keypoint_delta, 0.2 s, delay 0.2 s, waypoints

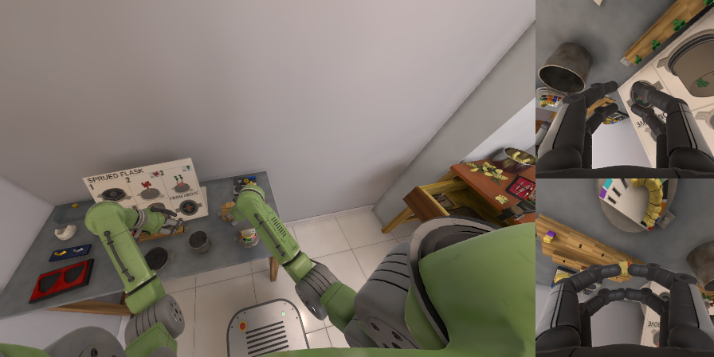R -129 700 379, -31 91 30, -69 0 -72, 7, tips 19 -12 131, 18 12 131, -18 6 129, -18 -6 129. L -376 662 326, 24 89 39, -81 -4 59, 19, tips 18 18 146, 18 -17 146, -18 -18 146, -18 18 146. Base. Camera 783, 0 77 64, 100 0 0

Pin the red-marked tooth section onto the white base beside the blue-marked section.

R497504462524499508526499529t500504498i500494497m500498498r500502499 L500500500496500503504500498t500500500i500500500m500500500r500500500 B500500500
